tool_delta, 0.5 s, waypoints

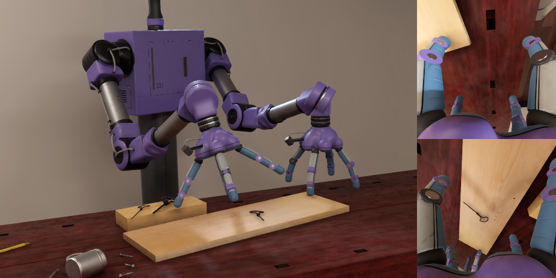R 49 405 1418, 28 94 -21, -2 22 98, 195, tips 0 -110 179, 146 0 158, 0 110 179, -146 0 158. L 348 451 1692, 3 100 5, -88 0 48, 195, tips 0 110 179, 110 0 179, 0 -110 179, -110 0 179. Camera 490, -1 18 98, 100 3 0

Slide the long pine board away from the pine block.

R487501518503500513499t500501500i500500500m500500500r499500500 L498501505500496498500i493500503
